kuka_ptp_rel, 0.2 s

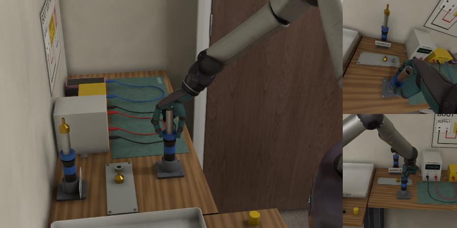R joints 51 56 32 88 14 26 -52, 583 -161 132, -12 25 -96, 98 18 -7, 32, tips 15 21 124, 23 67 125, 6 69 125, -10 42 57, -21 41 52. Torso joints 763. Camera 114 805 779, 38 -79 -48, -90 -43 1

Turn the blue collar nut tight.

PTP_REL {A1 -7.99, A2 -5.61, A3 -8.12, A4 7.80, A5 9.22, A6 -15.16, A7 15.21}
GRIP(17.2)
SET_little({little_x -0.4, little_y 1.0, little_z -0.8})
